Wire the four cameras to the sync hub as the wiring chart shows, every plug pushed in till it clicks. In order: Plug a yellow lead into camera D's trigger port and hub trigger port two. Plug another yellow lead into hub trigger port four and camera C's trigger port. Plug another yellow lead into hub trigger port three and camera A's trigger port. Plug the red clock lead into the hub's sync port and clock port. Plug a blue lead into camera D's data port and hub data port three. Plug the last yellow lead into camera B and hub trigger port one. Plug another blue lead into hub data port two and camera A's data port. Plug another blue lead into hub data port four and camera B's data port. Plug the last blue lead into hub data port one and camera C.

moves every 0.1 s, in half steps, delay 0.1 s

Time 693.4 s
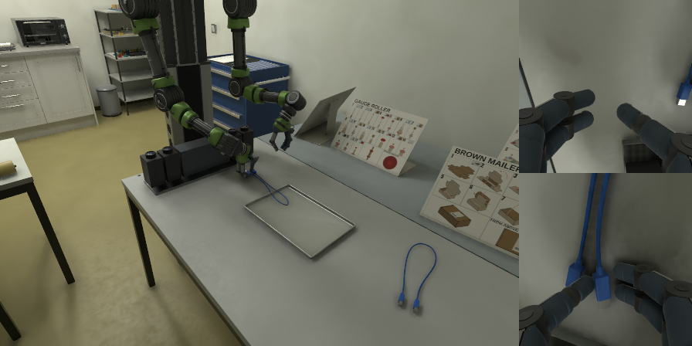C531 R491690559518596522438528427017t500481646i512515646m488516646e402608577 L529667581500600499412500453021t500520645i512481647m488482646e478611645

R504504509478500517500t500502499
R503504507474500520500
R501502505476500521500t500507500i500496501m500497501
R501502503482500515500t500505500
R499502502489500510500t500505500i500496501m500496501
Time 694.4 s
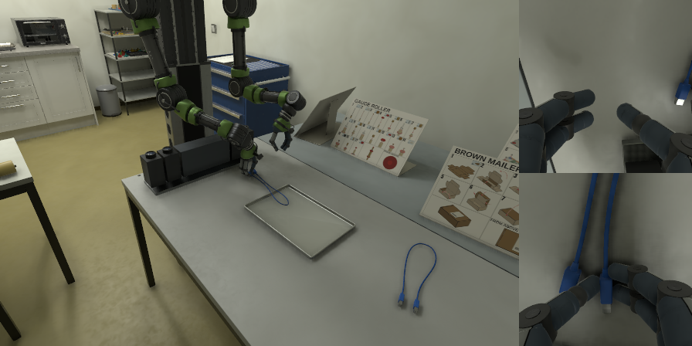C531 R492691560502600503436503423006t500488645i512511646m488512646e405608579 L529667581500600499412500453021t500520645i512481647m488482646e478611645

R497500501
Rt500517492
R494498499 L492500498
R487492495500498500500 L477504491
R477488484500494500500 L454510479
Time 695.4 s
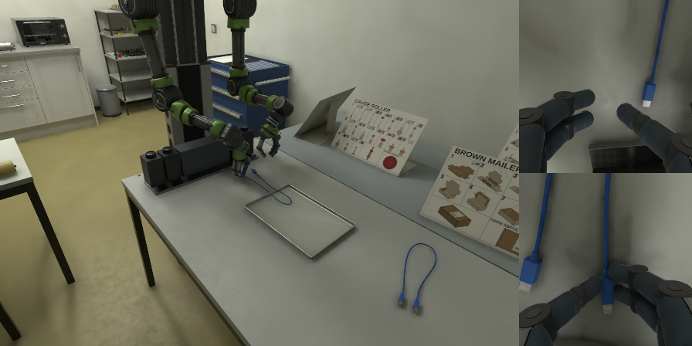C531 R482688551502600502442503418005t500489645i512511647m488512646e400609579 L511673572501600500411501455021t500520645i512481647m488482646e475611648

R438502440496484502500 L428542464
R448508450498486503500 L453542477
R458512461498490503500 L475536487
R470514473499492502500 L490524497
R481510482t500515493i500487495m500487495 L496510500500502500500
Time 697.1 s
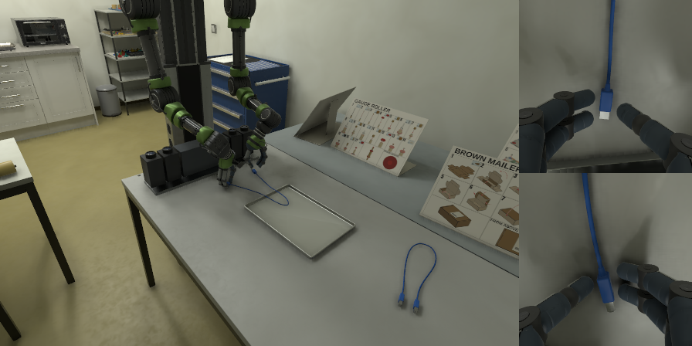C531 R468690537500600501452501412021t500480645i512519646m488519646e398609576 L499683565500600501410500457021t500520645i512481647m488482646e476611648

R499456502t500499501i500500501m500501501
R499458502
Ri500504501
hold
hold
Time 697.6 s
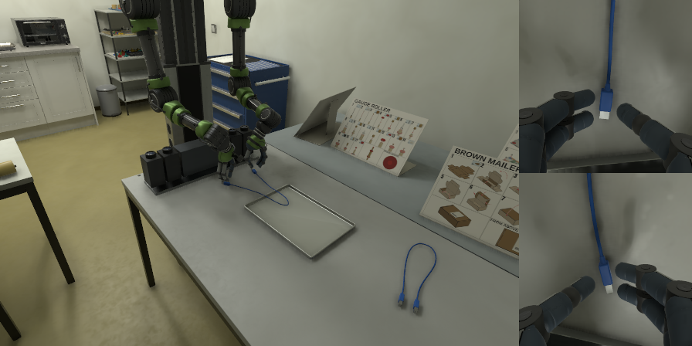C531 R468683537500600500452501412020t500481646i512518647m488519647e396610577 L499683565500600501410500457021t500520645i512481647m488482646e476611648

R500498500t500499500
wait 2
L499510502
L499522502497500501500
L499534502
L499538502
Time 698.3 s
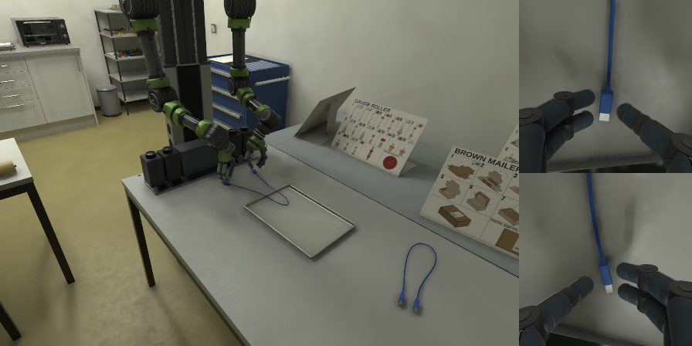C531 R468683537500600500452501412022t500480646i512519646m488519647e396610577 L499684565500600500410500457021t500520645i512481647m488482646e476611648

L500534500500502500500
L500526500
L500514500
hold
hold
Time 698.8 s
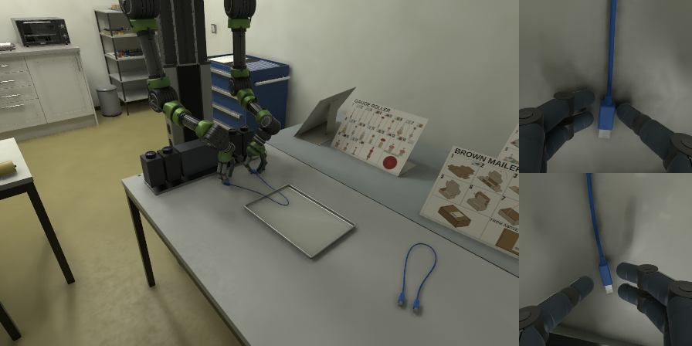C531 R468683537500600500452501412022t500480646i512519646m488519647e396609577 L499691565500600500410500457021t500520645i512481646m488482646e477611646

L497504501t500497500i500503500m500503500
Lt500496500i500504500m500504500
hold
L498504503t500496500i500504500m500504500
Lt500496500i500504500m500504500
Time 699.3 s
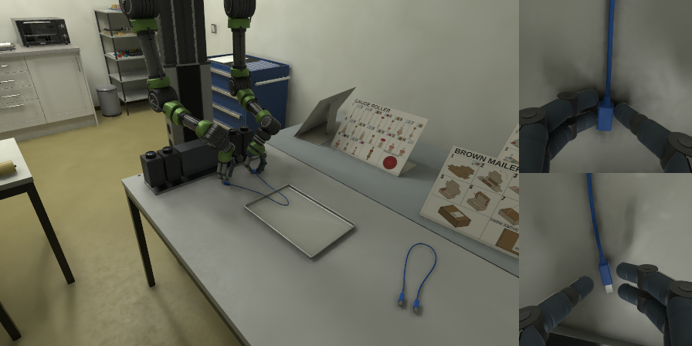C531 R468683537500600500452501412022t500480646i512519646m488519647e396609577 L499691565500600500410500457015t500517645i512485646m488485646e477611646

Li500504500m500504500
Lt500501500i500504500m500499500
Li500504500
Li500504500
Li500504500
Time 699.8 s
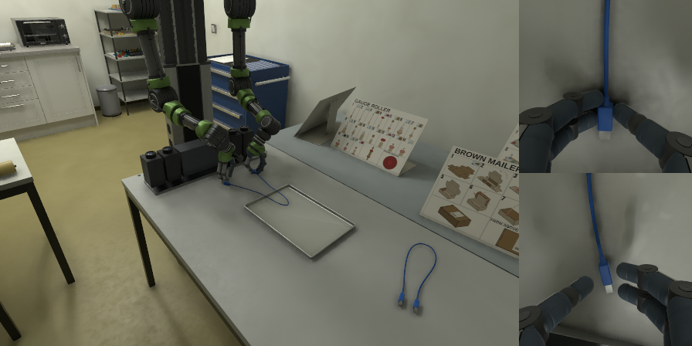C531 R468683537500600500452501412022t500480646i512519646m488519647e396609577 L499691565500600500410500457011t500516645i512490646m488486646e477611646

R498502499504498498500t500501499m500499499 Lt500499500i500501500m500501500
R496510495513492494500t500506498i500496499m500495498 Lt500492497i500505498m500506498
R495516492522488490500t500501500i500499500m500499500 Lt500486494i500509496m500511496
R494520490526484488500t500506498i500496499m500496499 Lt500484493i500512494m500512495
R494522490528484489500t500511496i500492497m500492497 Li500511495
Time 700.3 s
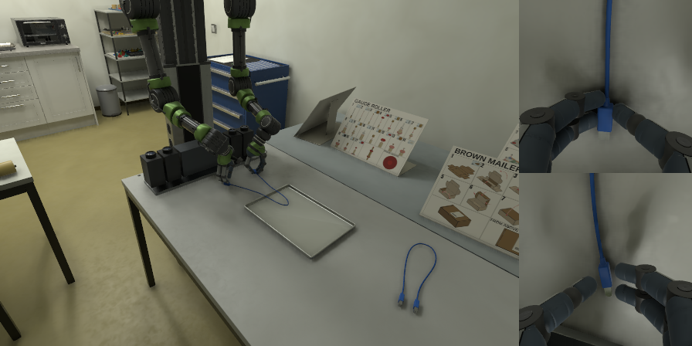C531 R468685536504599509457510410017t500483645i512517646m488517646e398609575 L499691565500600499410500457008t500514644i512491646m488487646e477611646

R494522490529484487500t500499500i500501500m500501500 Lm500511496
R494520490525486489500t500502500i500497500m500498500
R497516493516490493500t500494503i500503502m500504502
R498510499507496497500
R500506507t500496502m500502501
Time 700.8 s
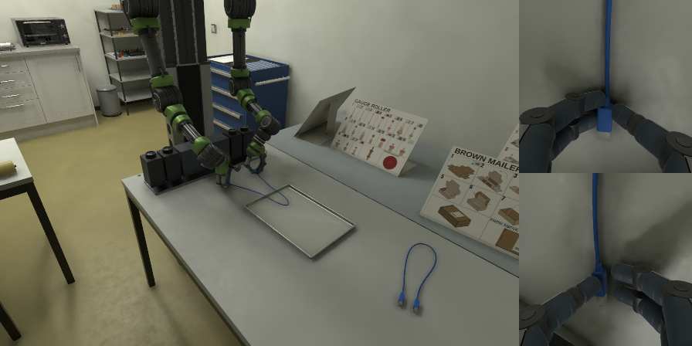C531 R467689535510596527468529410011t500486644i512514646m488514646e404605564 L499691565500600500410500457007t500513644i512491646m488487645e477611646

R500504512
R502504515t500496501
R502506515t500497501
R503506514t500498501
R502506513
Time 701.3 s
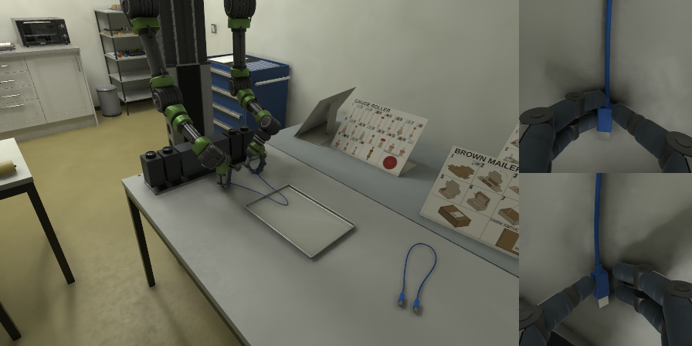C531 R468690537510596528468529410017t500481646i512515646m488516646e405605564 L499691565500600500410500457007t500513644i512491645m488487645e477611646

R503504511497500501500t500501500
R503504511492500502500t500502500
R503504511483500506500
R501504510473500510500m500501501
R501504510468500511500t500501499i500501501
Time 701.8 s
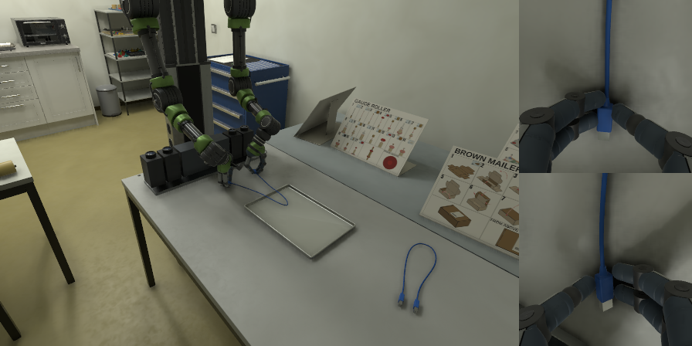C531 R468691538508597521467523408016t500482646i512515646m488515646e403606567 L499691565500600500410500457007t500513644i512491646m488487645e477611646

R500502507471500510500t500502499i500497501m500497501
R499502506477500507500m500496500
R498502503485500505500t500501500i500499500m500501500
Rt500506497i500497498m500497498
Rt500513495i500493497m500493497
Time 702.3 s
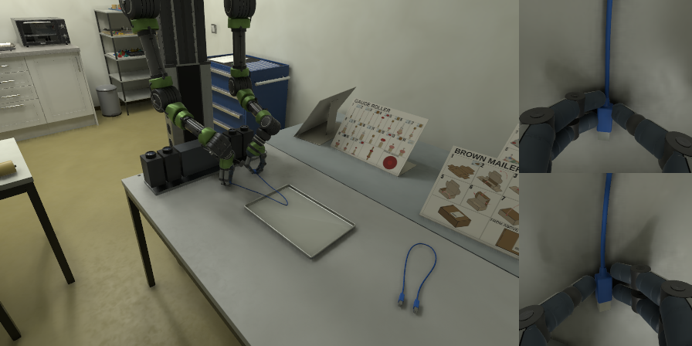C531 R468691539502600504467504406014t500482646i512513647m488514646e400608574 L499691565500600500410500457007t500513644i512491646m488487645e477611646

Rt500518492i500488495m500488495
Rt500514494
Rt500513494
hold
hold
R500484500499504502500 L499488502502498501500
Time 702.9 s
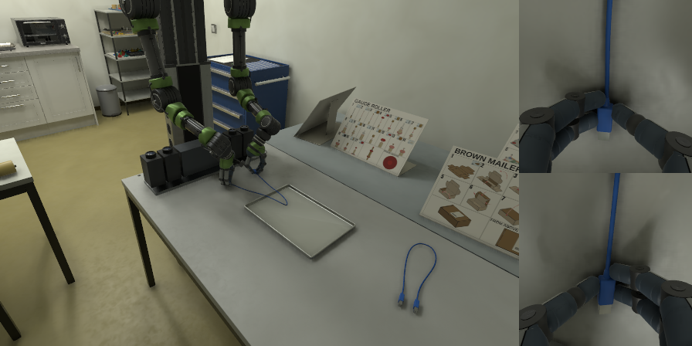C531 R468691539502600503467504406008t500487644i512512646m488513646e400608574 L499691565500600500410500457007t500513644i512491646m488487645e477611646

R498466499 L499470502502496501500
R496446500496494500500 L500446504499506497500
R491436499490478497500 L501434510496522491500
R488444493479456492500 L509442517492546481500
R484460484467438489500 L518460520489566475500
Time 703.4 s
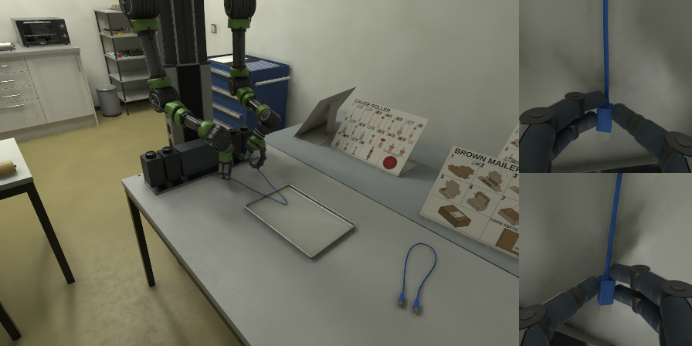C531 R468682539502600499473500404008t500487644i512512646m488513646e397609576 L499682566503600499407502464007t500513644i512491646m488487646e476611648

R483476478460424493500 L526474523488582469500
R481482477458416496500 L528482524489590468500
R483482478461414500500 L528484524492592470500
R483482478463414503500 L527484521495592469500
R483478478465414507500 L524484522499592471500
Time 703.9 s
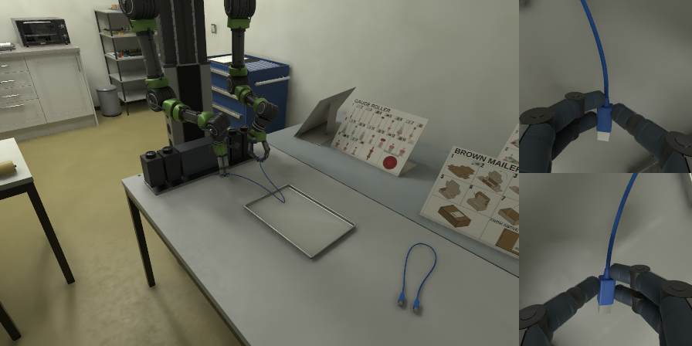C531 R464677533515596475530472409008t500487644i512512646m488513646e392610582 L506677570520596482406524524007t500513644i512491646m488487646e474611653

R483476478465414512500 L523482521503594472500
R486470480466416514500 L526478515504594470500
R486462480466418517500 L526472511504592470500
R488452481469422521500 L529466510507592469500
R486442480470424524500 L528458512510592468500
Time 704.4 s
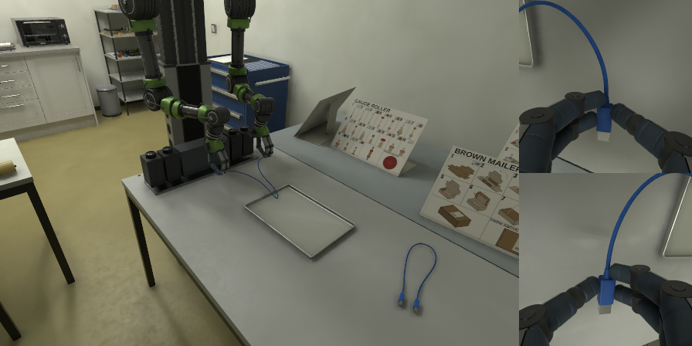C531 R461670528527590465580459455008t500487644i512512646m488513646e388611585 L512672573523592467452540578007t500513644i512491646m488487646e472611656

R486430480470428524500 L532442510512592468500
R486416477471432525500 L534428506514592469500
R487398476471436525500 L535410504519592472500
R487382476473438526500 L535398507523592474500
R486364477474442524500 L538378506524590475500
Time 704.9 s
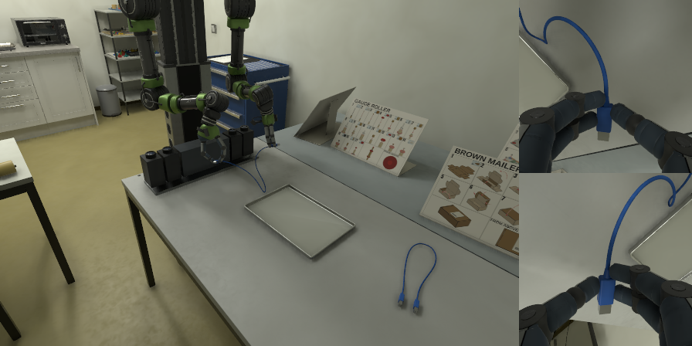C531 R459652522530587461595472512008t500487644i512512646m488513646e384611588 L519657575518591462524534591007t500513644i512491646m488487646e471610659

R483354478474446524500 L539364505527586474500
R480348479473452521500 L540358503527580474500
R481352482474460520500 L536360503528572477500
R482362483474466517500 L531370502525560478500
R485378486477472514500 L526384504523550481500
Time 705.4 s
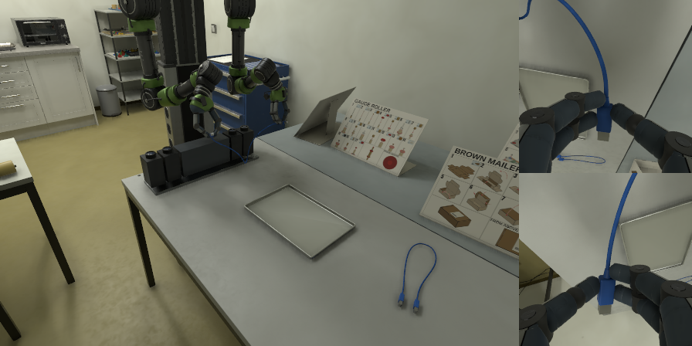C531 R455620517532584456586494550008t500487644i512512646m488513646e385611588 L528628576513595471577508563007t500513644i512491646m488487646e474611653

R487396490479478511500 L521402503519540484500
R490416494483484509500 L518422506515532486500
R493448496 L510450503511520490500
L503476502
L499492502501502498500
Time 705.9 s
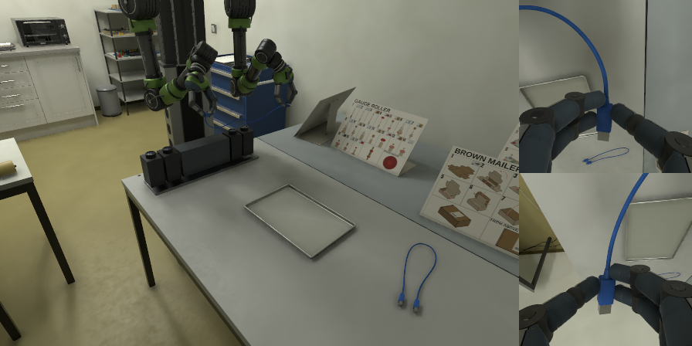C531 R453601515532581451578507562008t500487644i512512646m488513646e389611586 L532610576517596479591493541007t500513644i512491646m488487646e479611643

R499498502 L499498502
R499498502
hold
B498499500
B491496502
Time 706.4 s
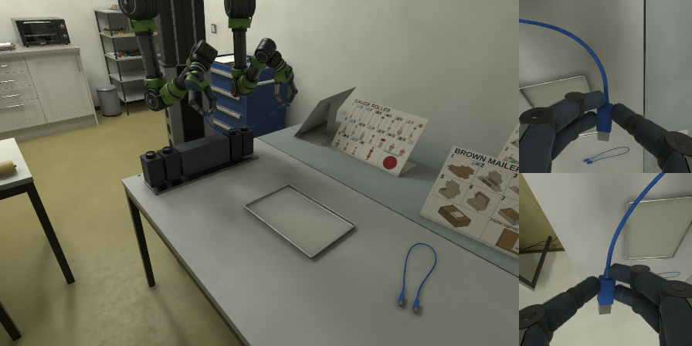C531 R453601515532581450578507562008t500487644i512512646m488513646e389611585 L532610576517596479591492541007t500513644i512491646m488487646e479611642

B479492505
B467487508
B456482511
B448478512
B443476513
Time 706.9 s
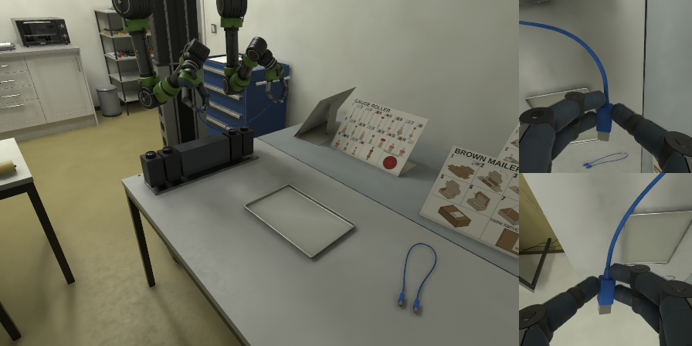C531 R443601526533581451577507564008t500487644i512512646m488513646e379611593 L521610590518596480590493543007t500513644i512491646m488487646e467611652

B441476514
B442476514
B446478513
B452480512
B461484510
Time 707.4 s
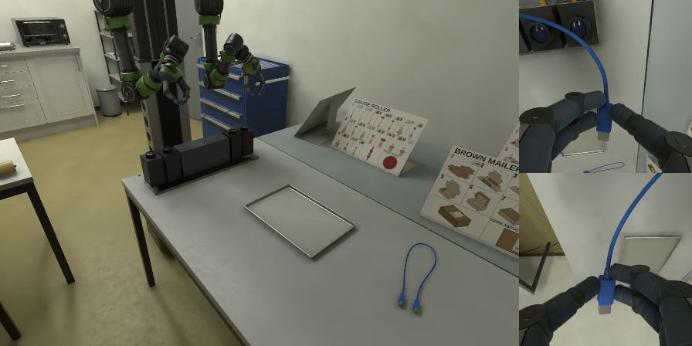C531 R421601547536581453574507567008t500487644i512512646m488513646e355611610 L496609614519596481588492547007t500513644i512491646m488487646e440611673

B472489507
B484494504
hold
hold
hold
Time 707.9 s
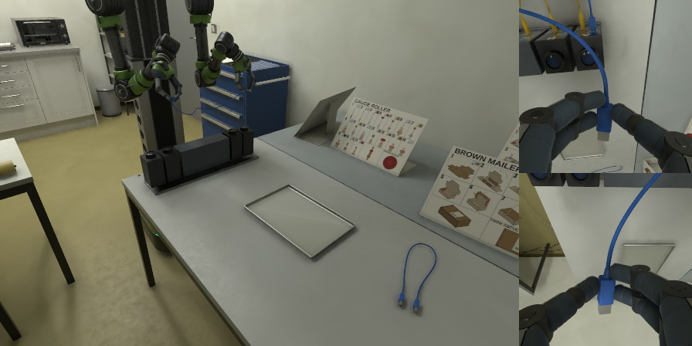C531 R413601554537581453572507569008t500487644i512512646m488513646e344611618 L487609622519596481587492549007t500513644i512491646m488487646e428611682

hold
hold
hold
R496498502 L496498502
hold
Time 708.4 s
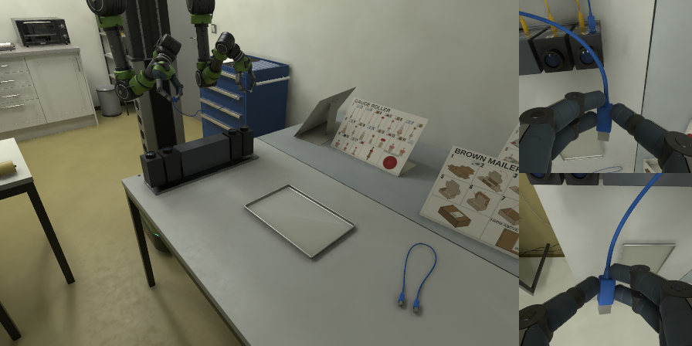C531 R414601554537581454572507569008t500487644i512512646m488513646e344611618 L487609622519596481587492549007t500513644i512491646m488487646e428611682

R504498501 L503500502
R512488514501496496500 L509498519506502502500
R522476531503492490500 L515494541509502504500
R539466551503486482500 L524494565517502507500
R553462566505482479500 L532496585523502509500
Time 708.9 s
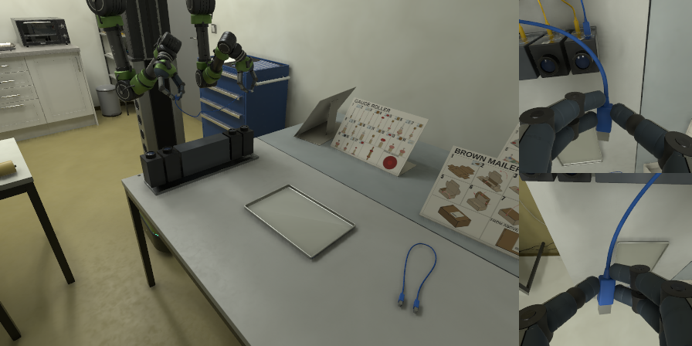C531 R417598556541580455570504571008t500487644i512512646m488513646e345611617 L489609626517597484587492548007t500513644i512491646m488487646e428611682

R564472582509480477500 L535500608532504511500
R566488593512478477500 L530506624538504516500
R545522598517478483500 L510516632541502518500
R515558595524480491500 L488526625541500518500
R478592581532484501500 L468536598533498516500
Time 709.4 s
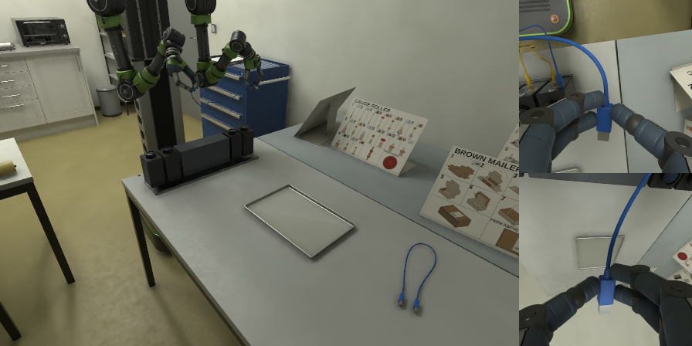C531 R430597575558575469558488580008t500487644i512512646m488513646e347611619 L495611651506599509589491544007t500513644i512491646m488487646e428611684

R453612564536490509500 L457542565522496514500
R440624548535496516500 L451550529510496510500
R440628538533500522500 L450554503501496508500
R442630532533502526500 L449556485495496506500
R444632529530502530500 L449556475490496507500
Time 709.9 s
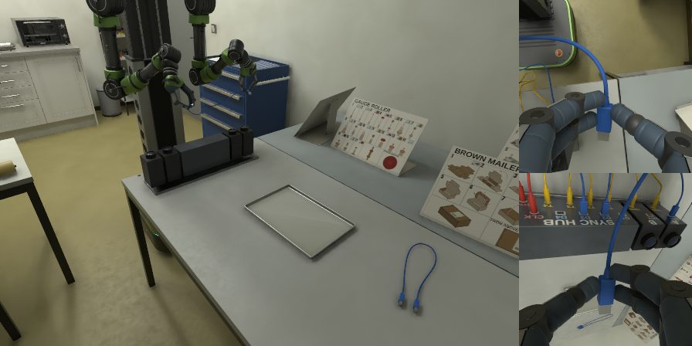C531 R420622588552585492557473578008t500487644i512512646m488513646e328611622 L486621662496598520589494545007t500513644i512491646m488487646e418611693

R449634525530500534500 L448560467485496507500
R455634521527500537500 L446562463484496508500
R463628510523496539500 L445560460484496508500
R473620500518494536500 L446556458486496509500
R489604487513494527500 L452552460486494509500
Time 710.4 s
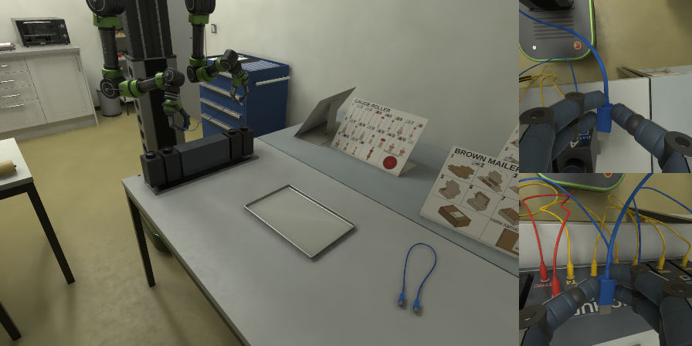C531 R409652593527596512564473572008t500487644i512512646m488513646e324610624 L474635653491599510588503548007t500513644i512491646m488487646e413609701

R504586481507498518500 L457544464488496509500
R515564476 L466534472490496507500
R517546477500500500500 L474524481
R513526485 L484514491495498504500
L492506497
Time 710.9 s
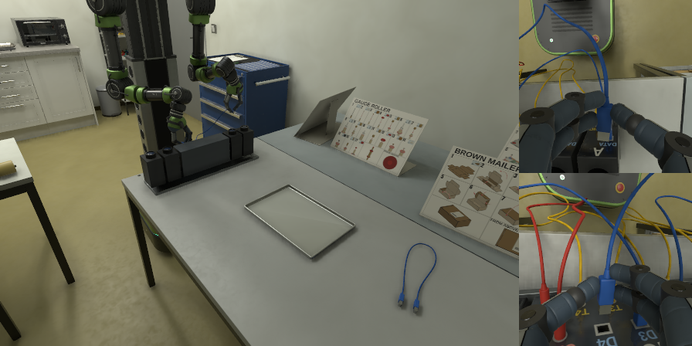C531 R411669589517597517565476572008t500487644i512512646m488513646e332611623 L466644646485599503586511550007t500513644i512491646m488487646e413608705

hold
hold
hold
hold
hold
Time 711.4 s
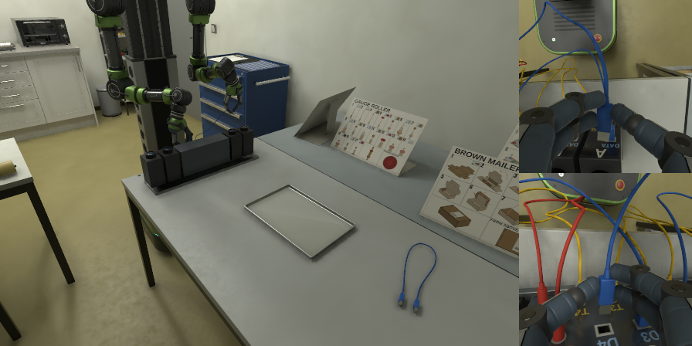C531 R412669588518597516565476572008t500487644i512512646m488513646e332611622 L465644646485599502586512550007t500513644i512491646m488487646e413608706

L500498500
L500498497
hold
hold
L499500502
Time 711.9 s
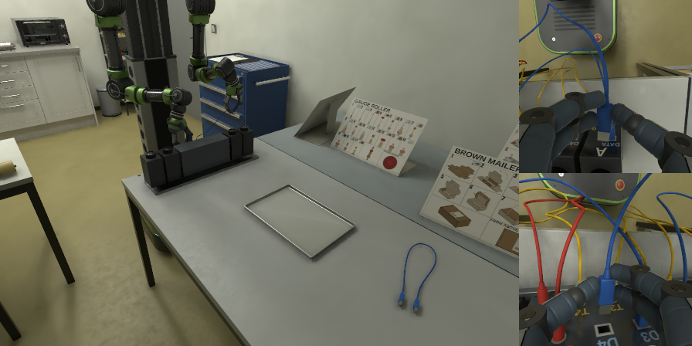C531 R412669588518597516565476572008t500487644i512512646m488513646e332611622 L466644646485599502586512550007t500513644i512491646m488487646e413608705

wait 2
R505500494500500503500
R512500484502498504500
R518498479502498504500
R520498480502498504500
R515498483
